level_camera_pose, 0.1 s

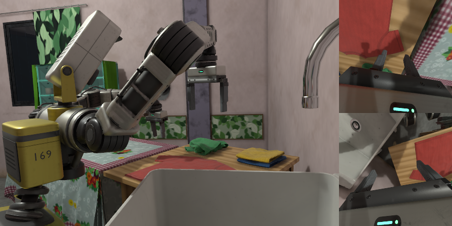R 110 89 831, 0 100 0, -69 0 72, 110. L -65 271 1344, 8 99 8, -73 0 68, 47. Base. Camera 400, -1 12 99, 100 5 0
R528522458500600500431500572110 L484568586508599508427500568047 B500500500

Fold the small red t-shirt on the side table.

L484572589508599509427500568045
